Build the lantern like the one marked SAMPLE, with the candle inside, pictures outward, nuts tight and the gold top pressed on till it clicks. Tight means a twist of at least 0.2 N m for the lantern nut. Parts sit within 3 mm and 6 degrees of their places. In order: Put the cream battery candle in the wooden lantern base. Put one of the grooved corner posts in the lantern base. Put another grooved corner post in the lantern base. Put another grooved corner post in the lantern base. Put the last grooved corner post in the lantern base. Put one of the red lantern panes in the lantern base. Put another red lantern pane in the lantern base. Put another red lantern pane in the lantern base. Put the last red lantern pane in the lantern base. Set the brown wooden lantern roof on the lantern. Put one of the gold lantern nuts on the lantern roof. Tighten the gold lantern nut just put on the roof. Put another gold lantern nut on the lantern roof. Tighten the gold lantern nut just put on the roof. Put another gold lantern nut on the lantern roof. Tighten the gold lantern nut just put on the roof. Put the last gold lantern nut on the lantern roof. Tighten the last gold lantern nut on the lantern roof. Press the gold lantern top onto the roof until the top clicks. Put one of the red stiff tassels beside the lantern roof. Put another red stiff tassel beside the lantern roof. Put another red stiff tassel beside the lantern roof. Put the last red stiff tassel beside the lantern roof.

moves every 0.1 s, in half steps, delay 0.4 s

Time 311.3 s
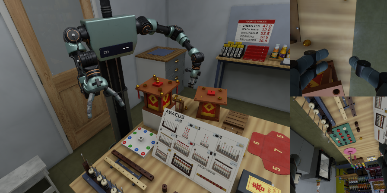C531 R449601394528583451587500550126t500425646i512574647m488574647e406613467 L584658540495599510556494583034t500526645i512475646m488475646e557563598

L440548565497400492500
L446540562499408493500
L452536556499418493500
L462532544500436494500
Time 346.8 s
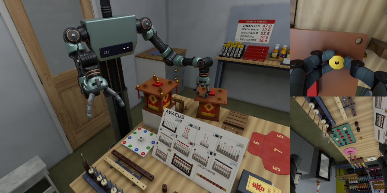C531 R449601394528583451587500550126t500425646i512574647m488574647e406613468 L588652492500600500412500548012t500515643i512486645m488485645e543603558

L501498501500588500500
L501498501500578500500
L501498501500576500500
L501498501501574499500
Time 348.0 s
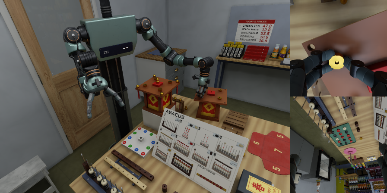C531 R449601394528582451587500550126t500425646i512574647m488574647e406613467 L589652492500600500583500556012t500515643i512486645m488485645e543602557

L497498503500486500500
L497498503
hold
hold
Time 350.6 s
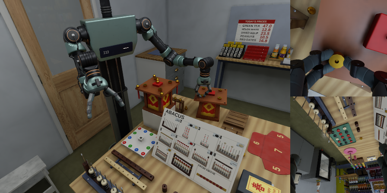C531 R449601394528583451587500550126t500425646i512574647m488574647e406613467 L589652492500600500599500485013t500515643i512484646m488487645e543602557

Lt500505501i500495500m500494500
Lt500505501m500493500
L499494501t500505501i500497500m500493500
L497480500t500504501m500497500
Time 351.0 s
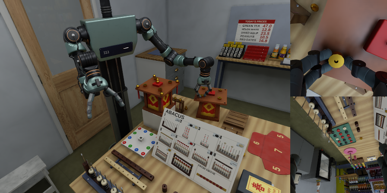C531 R449601394528583451587500550126t500425646i512574647m488574647e406613467 L589652492500600500600500495019t500517644i512481647m488483646e543602557

L503466497500496500500
L516464493500488500500
L535470485499474499500t500501500
L562478472500458500500
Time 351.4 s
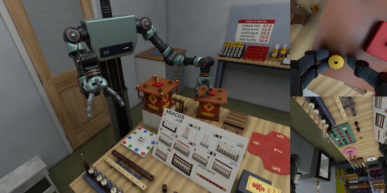C531 R449601394528583451587500550126t500425646i512574647m488574647e406613468 L589651492500600500600500494030t500523645i512476647m488476646e543602557

L584482462500444500500
L585490461500442500500
L574500466500448497500
L554508475500462497500
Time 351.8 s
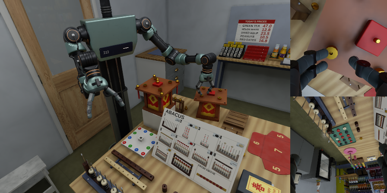C531 R449601394528582451587500550126t500425646i512574647m488574647e406613468 L593645491500600500600500504034t500525645i512475647m488474646e546600554

L533514487500476497500
L513520496
L501524501
L499524501
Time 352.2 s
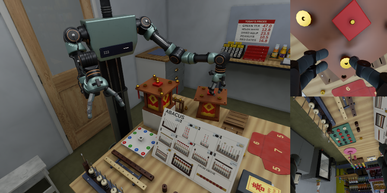C531 R449601394528583451587500550126t500425646i512574647m488574647e406613467 L611644483500600500591500542034t500526645i512475647m488474646e552591537

L497520500
L497512500
hold
hold
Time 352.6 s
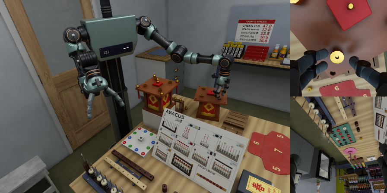C531 R449601394528582451587500550126t500425646i512574647m488574647e406613468 L615648481500600500586500551034t500526645i512475647m488474646e553587531

Li500501500
L494496503500498500500t500491500i500509500m500508500
Lt500488500i500512500m500511500
L497496503m500511500
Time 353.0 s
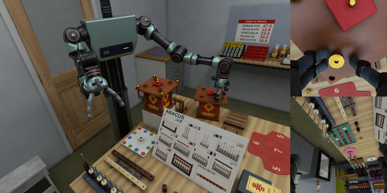C531 R449601394528583451587500550126t500425646i512574647m488574647e406613468 L616652481501600500586499551034t500526645i512475647m488474646e553587530

Lt500495500m500504500
Lt500493497i500506497m500505498
Lt500479489i500518492m500516493
Lt500468480i500527486m500525487
Lm500525488
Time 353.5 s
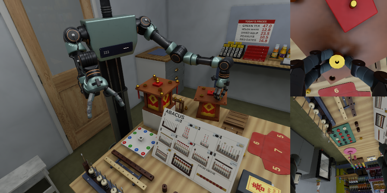C531 R449601394528583451587500550126t500425646i512574647m488574647e406613468 L615651481501600500585500552017t500517646i512483647m488482647e553587531

Lt500467479i500529485m500527487
Lt500466478i500530484m500529486
L496492501500500500500t500465477i500531483m500529485
hold
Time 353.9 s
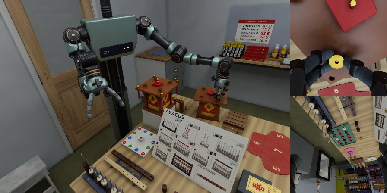C531 R449601394528583451587500550126t500425646i512574647m488574647e406613468 L616652481500600500585500552013t500514644i512485646m488484646e553587531

Li500531484
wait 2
L496494501499508499500
L496496501499516499500
L496496501500520500500
L496496501500520500500
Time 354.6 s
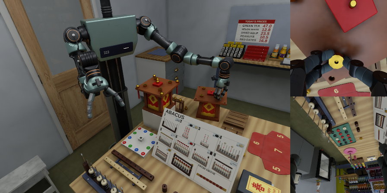C531 R449601394528583451587500550126t500425646i512574647m488574647e406613468 L616652481500600500585500552012t500514644i512485646m488484646e553587531

L497496500500520500500
L496496501500520500500
L496496501501516499500
L496496501501512499500
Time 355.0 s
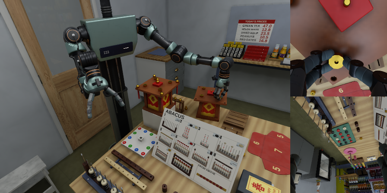C531 R449601394528583451587500550126t500425646i512574647m488574647e406613468 L616652481500600500591500542012t500514644i512485646m488484646e553587531

L496496501500508500500
L496496501499508499500
L496496501500498500500
hold
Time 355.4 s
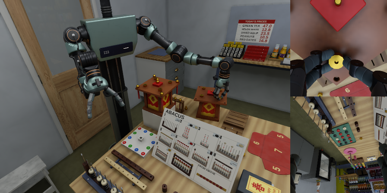C531 R449601394528583451587500550126t500425646i512574647m488574647e406613468 L616652481500600500594500533012t500514644i512485646m488484646e553587530

hold
hold
hold
L496496501500494497500t500479490i500518493m500517494
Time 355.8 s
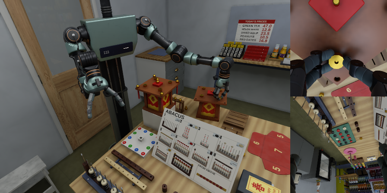C531 R449601394528583451587500550126t500425646i512574647m488574647e406613468 L616652481499600500595501533012t500514644i512485646m488484646e553587530

L494494503500488497500t500498500i500502500m500502500
Lt500501500i500499500m500499500
L496496501500496500500t500502500i500498500m500498500
Lt500502499i500496499m500497499
Lt500506500i500493500m500494500
